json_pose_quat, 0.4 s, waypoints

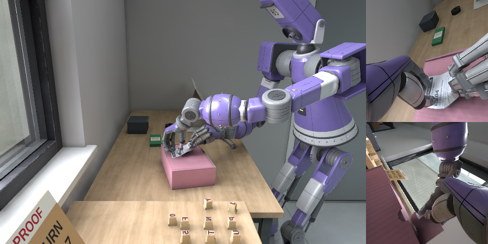R 540 -34 117, 89 8 -45, 33 56 76, 0, tips 11 47 122, 18 51 124, 4 54 125, -12 47 120. L 618 -44 103, 2 1 -100, -39 92 0, 22, tips 15 -29 125, 21 -66 125, 4 -65 125, -12 -66 121. Base. Camera 945 968 569, -32 -90 -31, -95 33 2
{"right": {"position": [0.540, -0.034, 0.117], "rotation": [0.448, 0.379, 0.762, 0.273], "gripper": 0.000, "thumb": [0.011, 0.047, 0.122], "index": [0.018, 0.051, 0.124], "middle": [0.004, 0.054, 0.125], "ring": [-0.012, 0.047, 0.120]}, "left": {"position": [0.618, -0.044, 0.103], "rotation": [0.008, -0.198, 0.980, 0.003], "gripper": 0.022, "thumb": [0.015, -0.029, 0.125], "index": [0.021, -0.066, 0.125], "middle": [0.004, -0.065, 0.125], "ring": [-0.012, -0.066, 0.121]}, "base": [0.000, 0.000, 0.000]}

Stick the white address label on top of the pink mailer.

{"right": {"position": [0.539, -0.033, 0.115], "rotation": [0.443, 0.379, 0.765, 0.274], "thumb": [0.027, 0.068, 0.112], "index": [0.020, 0.036, 0.117], "middle": [0.005, 0.042, 0.118]}, "left": {"position": [0.617, -0.045, 0.089], "rotation": [0.008, -0.193, 0.981, 0.003], "gripper": 0.021, "index": [0.021, -0.065, 0.125], "ring": [-0.012, -0.067, 0.121]}}
